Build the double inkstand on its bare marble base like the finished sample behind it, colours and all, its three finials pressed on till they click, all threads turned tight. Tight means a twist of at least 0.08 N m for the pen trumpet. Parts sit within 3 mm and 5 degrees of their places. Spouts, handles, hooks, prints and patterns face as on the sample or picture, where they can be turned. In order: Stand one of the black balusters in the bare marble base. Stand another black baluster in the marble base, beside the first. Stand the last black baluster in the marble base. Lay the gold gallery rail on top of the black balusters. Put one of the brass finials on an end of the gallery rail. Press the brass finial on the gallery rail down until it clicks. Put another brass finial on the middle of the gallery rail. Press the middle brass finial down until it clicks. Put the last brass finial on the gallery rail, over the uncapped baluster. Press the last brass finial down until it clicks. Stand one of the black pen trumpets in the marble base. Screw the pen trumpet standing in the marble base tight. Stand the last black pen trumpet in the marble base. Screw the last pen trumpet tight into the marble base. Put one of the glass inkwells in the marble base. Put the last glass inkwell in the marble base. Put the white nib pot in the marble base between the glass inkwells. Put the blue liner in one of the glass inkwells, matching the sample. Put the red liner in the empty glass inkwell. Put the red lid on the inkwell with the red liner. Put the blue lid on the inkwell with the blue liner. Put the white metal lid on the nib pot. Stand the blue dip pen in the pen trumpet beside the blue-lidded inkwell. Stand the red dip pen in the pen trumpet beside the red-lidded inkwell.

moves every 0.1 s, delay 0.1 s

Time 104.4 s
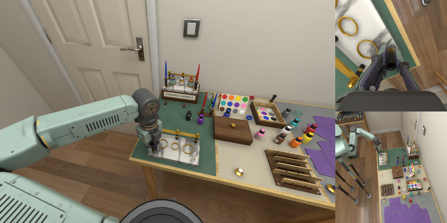C543 R481626324500600500412500452016e410561267

R501500500500554500500
R501500500500556500500
R501500500500555500500
R501499500500555500500
R501499500500555500500e499514503
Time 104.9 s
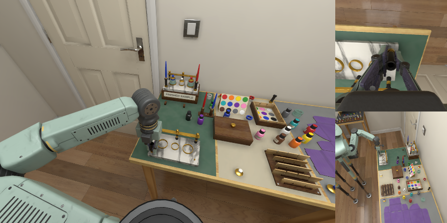C543 R481626324500600500411500546016e409569269

R501499500500556500500
R501499500500554500500
R501499500500554500500
R501499500499555500500
R501499499500556500500
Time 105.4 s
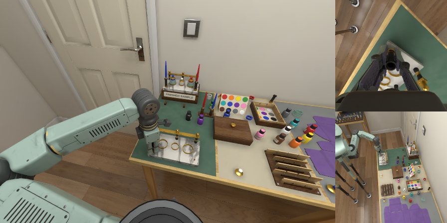C543 R481626324500600500481500598016e409575270

R501499499500554500500
R501499499500555500500e500496499
R501499499500555500500
R501499499500555500500
R500499499500555500500
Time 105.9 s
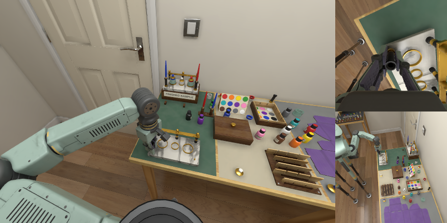C543 R481625324500600500578500562016e409577270

R500499499500555500500e500500500
R500499500500556500500e501486499
R500499500500556500500
R500499500500555500500
R500499500500552500500
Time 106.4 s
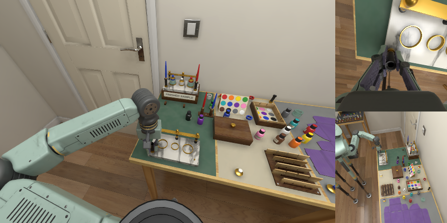C543 R481626324500600500595500468016e409577270

R500499500500533500500
R500499500500514500500
hold
hold
R500499500500500500510
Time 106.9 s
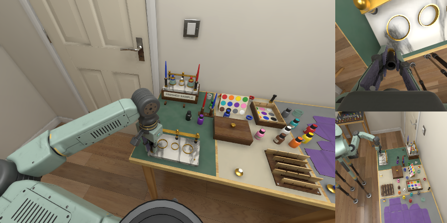C543 R481626324500600500582500442016e409578270

R500499500500500500508
hold
hold
R500501500500497500500
R500500500500481500500
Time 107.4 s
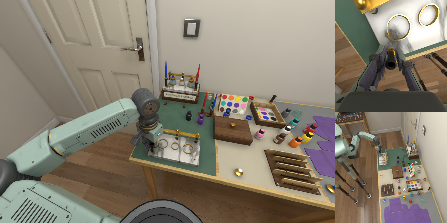C543 R481626324500600500583500444024e409578271

R500500500500463500500
R500500500500454500500
R500500500500452500500
R500500500500452500500
R500500499500452500500
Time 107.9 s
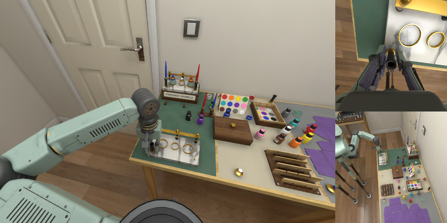C543 R481626324500600500598500517024e409573270

R500500499500452500500
R500500500500452500500
R500500501500452500500
R500500500500452500500
R500500500500451500500
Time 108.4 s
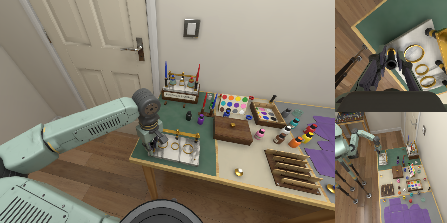C543 R481626324500600500550500587024e410567269

R500500500500455500500
R500500500500472500500
hold
hold
R500499500500500500485
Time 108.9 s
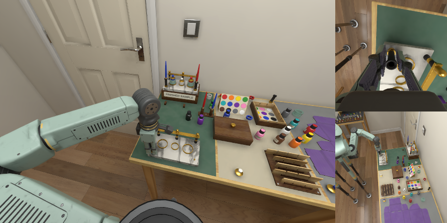C543 R481626324500600500509500600024e410564268

hold
hold
hold
hold
hold
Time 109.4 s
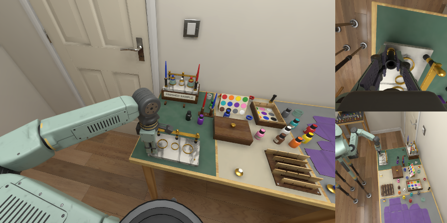C543 R481626324500600500509500600016e410564268

R500500499500503500500
R500500499500519500500
R500500499500537500500
R500500499500547500500
R500500499500546500500
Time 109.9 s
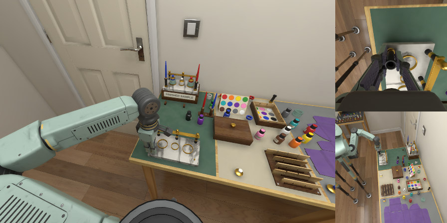C543 R481626324500600500542500591017e410567269

R500500499500530499500
R500500499500512500500
hold
hold
R500500499500501500511
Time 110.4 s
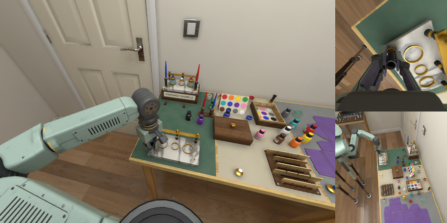C543 R481626324500600500570500571016e409569269

hold
hold
hold
R500499500
R500494500
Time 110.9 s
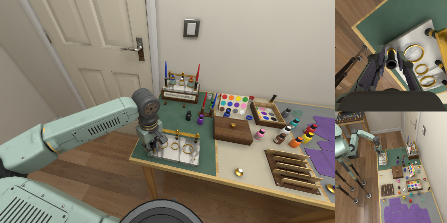C543 R481626324500600500571500570027e409569269

R500487500
R500478500
R500472501
R500469500
R500469500
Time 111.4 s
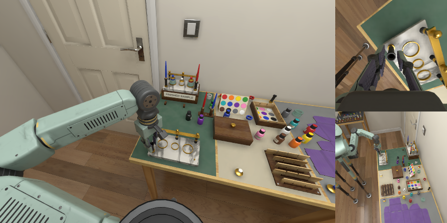C543 R481616324500600500571500570027e410563268

R500476500
R500485500
R500493500
hold
hold
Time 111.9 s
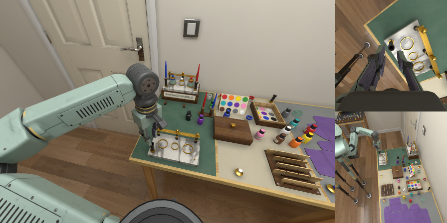C543 R481606324500600500571500570027e411560268

hold
hold
hold
R500501500
hold
R500501500
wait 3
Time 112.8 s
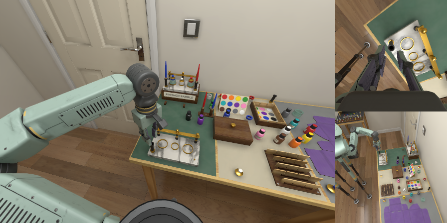C543 R481607324500600500571500570027e411560268

B500498500
B500495500
B501490500
B501486500
B501481500
B501478500
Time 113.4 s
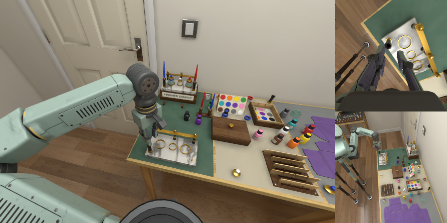C543 R481607324500600500571500570027e412560268

B502475500
B503472500
B503468500
B502465500
B502463500
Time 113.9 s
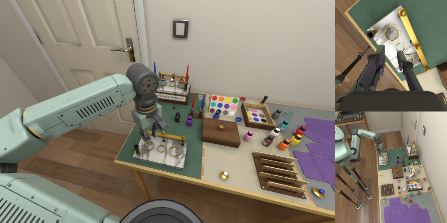C543 R481607324500600500571500570027e413560268

B503461500
B503459499
B503457499
B504456500
B504455500
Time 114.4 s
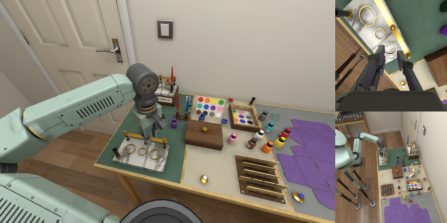C543 R481607324500600500571500570027e411560268

B504455500
B503455500
B503454500
B503455500
B503456500
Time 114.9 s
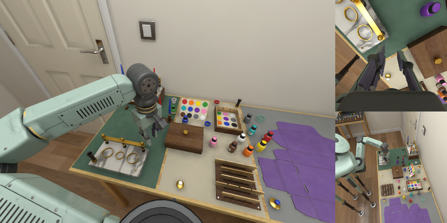C543 R481607324500600500571500570027e413560269

B503457500
B503459500
B503462500
B503464500
B503466500
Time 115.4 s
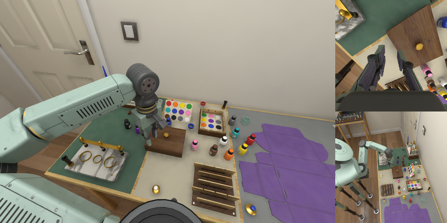C543 R481607324500600500571500570027e413560269

B503470500
B502473500
B501477500
B501481500
B501485500
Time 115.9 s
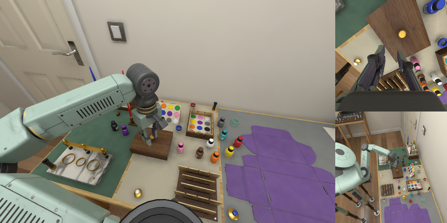C543 R481607324500600500571500570027e411560268

B501488500
B501492500
hold
hold
hold
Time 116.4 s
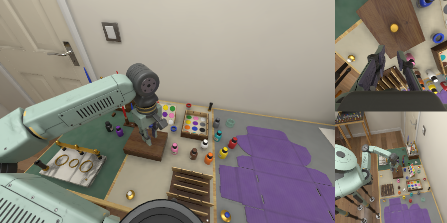C543 R481607324500600500571500570027e411560268

hold
hold
R502492502
R507483506500500500506
R519478517500502500500
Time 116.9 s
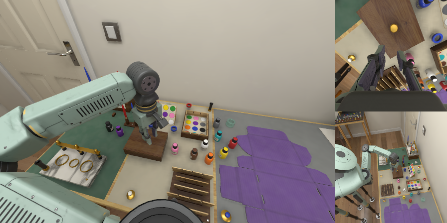C543 R482603325500600500571500570028e412558270

R530480527500506500500
R538485534501511501500
R541489537501515501500
R542493538501517501500
R543495539502518500500
